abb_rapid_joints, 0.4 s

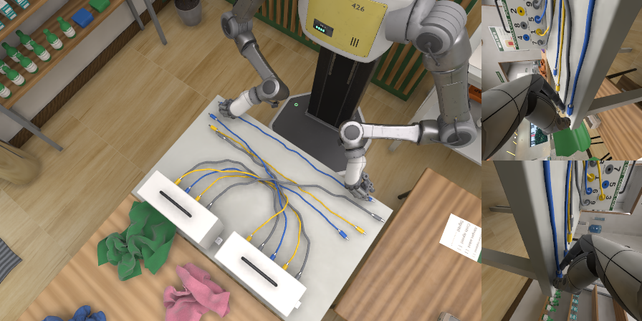R joints 0 32 -62 115 -44 -111 39, 361 -303 12, -6 -82 -57, 100 -7 0, 9, tips 16 33 134, 16 68 135, 7 47 81, -11 43 71. L joints 1 38 -59 119 -40 -106 38, 387 332 29, 0 81 -59, -100 0 0, 8, tips 16 -33 134, 16 -68 136, 7 -47 80, -11 -43 71. Torso joints 793. Base. Camera 852 227 1252, -25 -26 -93, -56 83 -8
T_ROB_R: MoveAbsJ [-0.1,32.1,-62.2,114.5,-44.5,-110.8,39.3], vmax, fine, tool0;
T_ROB_R: g_MoveTo 8.8;
T_ROB_R: Set_thumb [15.6,32.7,134.5];
T_ROB_R: Set_index [16.4,68.1,134.9];
T_ROB_R: Set_middle [6.8,47.3,80.5];
T_ROB_R: Set_ring [-10.6,43.5,71.2];
T_ROB_L: MoveAbsJ [0.7,37.9,-59.4,118.7,-40.4,-105.8,37.8], vmax, fine, tool0;
T_ROB_L: g_MoveTo 8.5;
T_ROB_L: Set_thumb [15.6,-32.8,134.3];
T_ROB_L: Set_index [16.3,-68.1,135.8];
T_ROB_L: Set_middle [6.7,-46.8,80.3];
T_ROB_L: Set_ring [-10.7,-43.3,71.4];
Set_torso [793.4];
Set_base [0.0,0.0,0.0];

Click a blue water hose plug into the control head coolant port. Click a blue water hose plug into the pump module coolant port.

T_ROB_R: MoveAbsJ [-0.3,32.3,-62.2,114.3,-44.2,-110.4,39.7], vmax, fine, tool0;
T_ROB_R: g_MoveTo 7.3;
T_ROB_R: Set_thumb [14.9,32.8,134.3];
T_ROB_R: Set_index [17.2,66.8,135.0];
T_ROB_R: Set_middle [6.7,47.2,80.3];
T_ROB_R: Set_ring [-11.2,43.0,71.4];
T_ROB_L: MoveAbsJ [-1.2,34.4,-55.8,114.1,-42.9,-102.0,35.9], vmax, fine, tool0;
T_ROB_L: g_MoveTo 8.8;
T_ROB_L: Set_thumb [15.4,-32.9,134.3];
T_ROB_L: Set_index [16.1,-67.9,135.7];
T_ROB_L: Set_middle [6.6,-46.8,80.4];
T_ROB_L: Set_ring [-10.7,-43.3,71.5];
Set_base [0.0,-0.1,0.0];
